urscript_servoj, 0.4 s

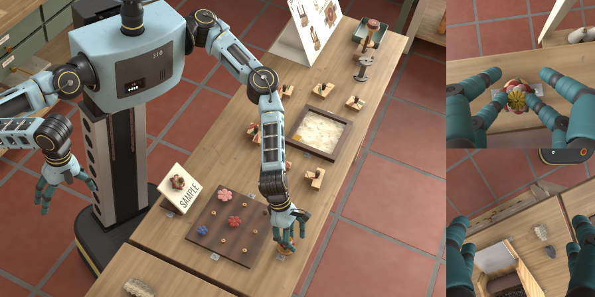R joints 34 87 -8 119 -79 114 123, 353 -386 327, 0 0 -100, 0 100 0, 112, tips 19 -66 131, 19 66 131, -19 66 131, -19 -66 131. L joints 80 12 -105 48 -111 58 -24, 680 146 70, 42 14 -90, 31 -95 0, 41, tips 19 28 131, 19 -29 131, -19 -22 135, -19 13 132. Torso joints 750. Base. Camera 1248 -692 1508, -50 46 -74, 61 79 8
servoj([0.5960, 1.5160, -0.1343, 2.0764, -1.3760, 1.9949, 2.1387]) # right
rq_move(0) # right
set_thumb([0.019, -0.066, 0.131]) # right
set_index([0.019, 0.066, 0.131]) # right
set_middle([-0.019, 0.066, 0.131]) # right
set_ring([-0.019, -0.066, 0.131]) # right
servoj([1.4009, 0.2133, -1.8253, 0.8463, -1.9430, 1.0148, -0.4171]) # left
rq_move(161) # left
set_thumb([0.019, 0.028, 0.131]) # left
set_index([0.019, -0.029, 0.131]) # left
set_middle([-0.019, -0.022, 0.135]) # left
set_ring([-0.019, 0.013, 0.132]) # left
set_torso([0.750])
set_base([0.000, 0.000, 0.0000])

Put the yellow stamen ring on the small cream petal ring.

servoj([0.5958, 1.5170, -0.1339, 2.0768, -1.3750, 1.9945, 2.1389]) # right
servoj([1.4001, 0.2142, -1.8256, 0.8475, -1.9439, 1.0129, -0.4152]) # left
rq_move(0) # left
set_thumb([0.019, 0.065, 0.132]) # left
set_index([0.019, -0.066, 0.131]) # left
set_middle([-0.019, -0.066, 0.131]) # left
set_ring([-0.019, 0.065, 0.131]) # left
